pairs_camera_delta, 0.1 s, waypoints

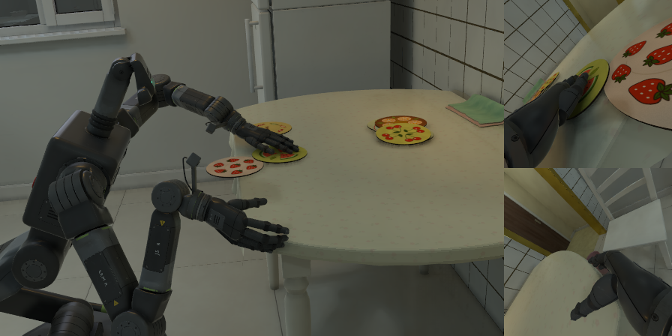R 43 104 1232, 91 2 42, 35 51 -79, 96, tips 15 -12 123, 21 106 124, 4 106 125, -13 107 122, -28 104 102. L 46 -14 1773, 35 90 25, -83 17 54, 30, tips 56 -104 74, 26 -144 97, 4 -154 101, -18 -144 99, -40 -123 85. Camera 1333, -8 -93 -35

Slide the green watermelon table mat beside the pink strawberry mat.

R: position x=+1 y=+1 z=-1 rotation rx=+0.1 ry=+0.3 rz=-0.5 | L: position x=-7 y=+8 z=+8 rotation rx=+1.1 ry=-1.0 rz=+2.3 grip=-15 thumb thumb_x=+1 thumb_y=+0 thumb_z=+0 index index_x=+0 index_y=+8 index_z=+7 middle middle_x=+1 middle_y=+7 middle_z=+8 ring ring_x=+0 ring_y=+0 ring_z=+0
